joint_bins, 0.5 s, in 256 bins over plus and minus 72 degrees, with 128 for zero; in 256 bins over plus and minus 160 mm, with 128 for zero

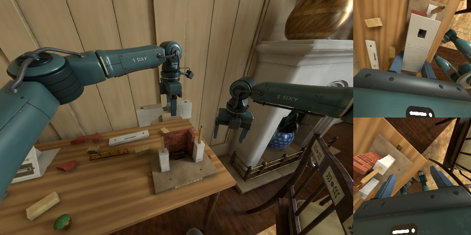R joints 106 33 -103 89 -78 86 64, 512 -151 210, 4 -2 -100, -17 -99 1, 88. L joints 113 16 -100 65 -68 96 -16, 541 85 305, -1 -1 -100, -90 -44 1, 40. Torso joints 332. Base. Camera 119 11 532, 85 11 -52, 13 -99 0

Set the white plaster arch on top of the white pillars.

135 129 119 124 119 129 185 203 127 113 131 123 130 127 138 69 128 128 128 128
